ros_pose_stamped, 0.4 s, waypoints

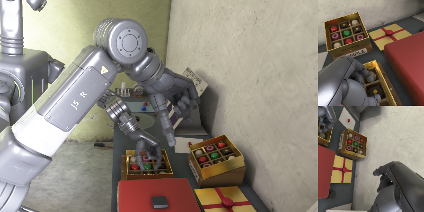R 499 -422 327, 44 -29 -85, 56 83 0, 72, tips 15 -12 123, 16 105 124, 6 44 75, -10 40 66, -21 39 60. L 481 -176 58, 3 -42 -91, -100 -1 -3, 16, tips 15 -25 124, 15 -69 126, 6 -43 72, -10 -39 64, -21 -39 59. Base. Camera 362 -855 542, 18 92 -35, 98 -16 8
right_pose: {position: {x: 0.4992, y: -0.4220, z: 0.3273}, orientation: {x: 0.281, y: 0.920, z: -0.078, w: 0.261}}
right_gripper: {position: 0.0720}
right_thumb: {thumb_x: 0.0151, thumb_y: -0.0123, thumb_z: 0.1230}
right_index: {index_x: 0.0156, index_y: 0.1055, index_z: 0.1238}
right_middle: {middle_x: 0.0059, middle_y: 0.0439, middle_z: 0.0748}
right_ring: {ring_x: -0.0100, ring_y: 0.0399, ring_z: 0.0663}
right_little: {little_x: -0.0210, little_y: 0.0393, little_z: 0.0601}
left_pose: {position: {x: 0.4808, y: -0.1758, z: 0.0582}, orientation: {x: 0.691, y: -0.690, z: 0.162, w: 0.142}}
left_gripper: {position: 0.0163}
left_thumb: {thumb_x: 0.0147, thumb_y: -0.0245, thumb_z: 0.1240}
left_index: {index_x: 0.0152, index_y: -0.0688, index_z: 0.1256}
left_middle: {middle_x: 0.0062, middle_y: -0.0429, middle_z: 0.0716}
left_ring: {ring_x: -0.0100, ring_y: -0.0393, ring_z: 0.0645}
left_little: {little_x: -0.0214, little_y: -0.0388, little_z: 0.0589}
base: {forward: 0.0000, left: 0.0000, turn_left: 0.000}

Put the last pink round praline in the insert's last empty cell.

right_pose: {position: {x: 0.4992, y: -0.4223, z: 0.3272}, orientation: {x: 0.281, y: 0.920, z: -0.078, w: 0.261}}
right_gripper: {position: 0.0719}
right_thumb: {thumb_x: 0.0149, thumb_y: -0.0120, thumb_z: 0.1231}
right_index: {index_x: 0.0158, index_y: 0.1056, index_z: 0.1242}
right_middle: {middle_x: 0.0058, middle_y: 0.0432, middle_z: 0.0750}
right_ring: {ring_x: -0.0100, ring_y: 0.0399, ring_z: 0.0661}
right_little: {little_x: -0.0216, little_y: 0.0394, little_z: 0.0606}
left_pose: {position: {x: 0.4830, y: -0.1542, z: 0.0931}, orientation: {x: 0.696, y: -0.685, z: 0.163, w: 0.141}}
left_gripper: {position: 0.0209}
left_thumb: {thumb_x: 0.0147, thumb_y: -0.0215, thumb_z: 0.1240}
left_index: {index_x: 0.0148, index_y: -0.0718, index_z: 0.1256}
left_middle: {middle_x: 0.0062, middle_y: -0.0433, middle_z: 0.0741}
left_ring: {ring_x: -0.0100, ring_y: -0.0403, ring_z: 0.0655}
left_little: {little_x: -0.0211, little_y: -0.0388, little_z: 0.0592}
base: {forward: 0.0000, left: -0.0001, turn_left: 0.000}
